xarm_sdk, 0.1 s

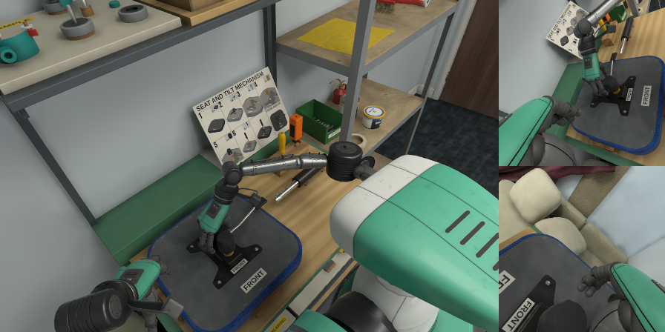R 490 98 200, 0 -1 -100, -9 100 -1, 66, tips 9 5 123, 23 86 125, 7 86 125, -10 41 66, -22 39 59. L 344 338 418, 1 0 -100, -70 71 -1, 96, tips 15 12 123, 21 -106 124, 4 -106 125, -13 -107 122, -28 -104 102. Base. Camera -8 368 1027, 55 -46 -69, -69 -72 -8
right.set_servo_cartesian([490.3, 98.2, 200.1, -179.4, -0.3, -175.1])
right.set_gripper_position(588)
right.move_thumb(9.2, 4.9, 123.4)
right.move_index(23.5, 86.3, 125.3)
right.move_middle(6.8, 86.4, 124.9)
right.move_ring(-9.8, 40.5, 66.3)
right.move_little(-21.7, 38.6, 59.5)
left.set_servo_cartesian([344.4, 338.1, 417.8, -179.5, 0.2, -135.4])
left.set_gripper_position(850)
left.move_thumb(15.1, 12.0, 123.1)
left.move_index(21.1, -105.7, 124.2)
left.move_middle(4.0, -106.2, 125.3)
left.move_ring(-12.5, -106.9, 121.5)
left.move_little(-28.1, -104.4, 102.2)
base.move(0.0, 0.0, 0.0)

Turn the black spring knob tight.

right.set_servo_cartesian([462.1, 108.6, 200.0, -179.0, -0.6, -174.2])
right.set_gripper_position(498)
right.move_thumb(18.5, 6.1, 124.5)
right.move_index(23.5, 86.5, 125.3)
right.move_middle(6.7, 86.5, 124.9)
right.move_ring(-9.8, 40.6, 65.9)
right.move_little(-21.6, 38.6, 59.5)
left.set_servo_cartesian([343.0, 338.4, 418.1, -179.5, 0.2, -135.4])
base.move(0.1, 0.2, 0.0)
